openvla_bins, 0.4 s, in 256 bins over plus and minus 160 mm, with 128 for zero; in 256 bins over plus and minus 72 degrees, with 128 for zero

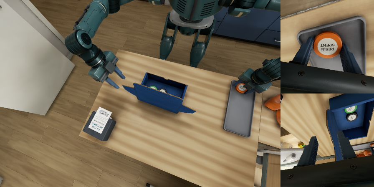R -89 -51 557, 49 51 71, 47 -84 28, 40. L 534 -29 697, 11 31 94, 67 68 -30, 53. Base. Camera 1583, -11 -31 -94

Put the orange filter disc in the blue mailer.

128 128 128 128 128 128 92 120 113 82 128 128 129 110 128 128 128
